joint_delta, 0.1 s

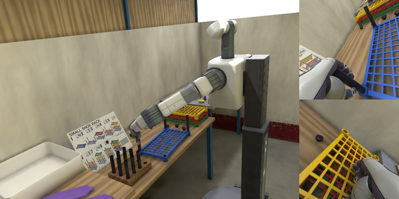R joints 31 44 -32 68 48 -46 6, 634 -423 90, 0 0 -100, 100 2 0, 46, tips 15 4 125, 15 87 125, 6 44 74, -10 40 66, -21 39 60. L joints 58 55 -91 83 108 -18 -42, 578 254 100, 12 -12 -99, -68 71 -17, 18, tips 15 -29 124, 24 -63 125, 6 -61 125, -10 -40 62, -21 -40 56. Torso joints 706. Base. Camera -390 1325 848, 59 -75 -30, -80 -59 -10

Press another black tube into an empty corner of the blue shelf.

R500500500499500501499495t500502500i500495500m500500500r500500500l500500500 L515503488509485496525513t500508500i500491500m500490500r500500502l500500500 B500500500
